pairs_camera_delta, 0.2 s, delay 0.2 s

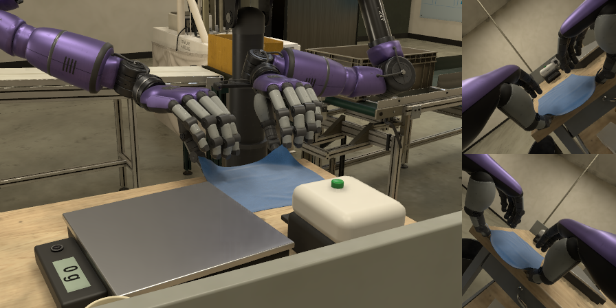R -35 4 1313, 43 90 -12, 57 -37 -73, 83, tips 26 27 218, 37 136 220, 7 136 219, -22 137 213, -48 140 191. L 136 -23 1390, 16 95 -27, -22 30 93, 83, tips 26 -27 218, 37 -136 219, 7 -136 219, -22 -137 213, -48 -140 191. Camera 504, 0 -94 -34

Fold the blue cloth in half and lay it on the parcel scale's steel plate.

R: position x=-3 y=+3 z=+5 rotation rx=+0.0 ry=+0.0 rz=+0.1 grip=-14 thumb thumb_x=+0 thumb_y=+7 thumb_z=+0 index index_x=+0 index_y=-10 index_z=+0 middle middle_x=+0 middle_y=-9 middle_z=+0 ring ring_x=+0 ring_y=-8 ring_z=+0 little little_x=+0 little_y=-8 little_z=+0 | L: position x=-1 y=+3 z=+6 grip=-14 thumb thumb_x=+0 thumb_y=-7 thumb_z=+0 index index_x=+0 index_y=+9 index_z=+0 middle middle_x=+0 middle_y=+9 middle_z=+0 ring ring_x=+0 ring_y=+9 ring_z=+0 little little_x=+0 little_y=+8 little_z=+0
